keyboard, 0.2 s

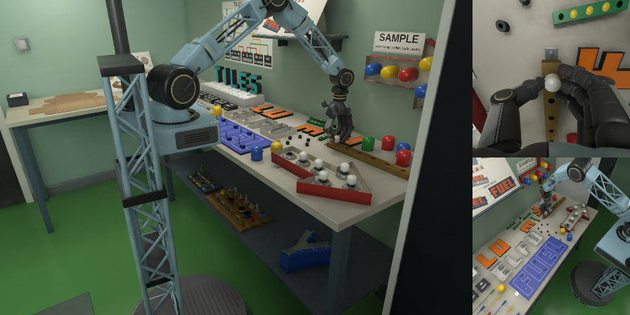R 445 573 1442, 0 100 -1, 88 0 47, 27, tips 0 -23 174, 30 21 176, 0 27 178, -30 20 176. Camera 630, -2 42 91, 100 4 0

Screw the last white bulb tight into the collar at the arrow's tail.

> a1 r9 x15 thumb 0 1 0 middle 0 -1 0 ring 0 -1 0
